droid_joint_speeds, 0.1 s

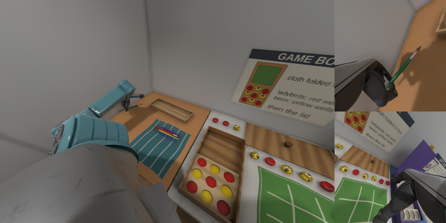R joints 76 18 -44 103 34 -110 50, 571 -101 207, 0 0 -100, 100 0 0, 96, tips 15 -12 123, 21 106 124, 4 106 125. L joints -31 50 58 100 25 -95 56, 195 728 50, -20 -1 -98, 2 -100 1, 0, tips 17 -34 106, 19 -55 108, 7 -44 67. Torso joints 239. Base. Head 60 38. Camera 139 74 505, 39 68 -62, 86 -50 0

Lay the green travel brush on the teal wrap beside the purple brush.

[0.00, 0.00, 0.00, 0.00, 0.00, 0.00, 0.00, 0.00, 0.000, 0.000, 0.000, 0.000, 0.000, 0.000, 0.000, 0.000, 0.000, -0.04, -0.08, -0.05, 0.48, 0.31, 0.05, -0.25, 1.00, 0.000, 0.000, 0.000, 0.000, 0.000, 0.000, 0.000, 0.000, 0.000, 0.000, 0.000, 0.000, 0.00, 0.00, 0.00]
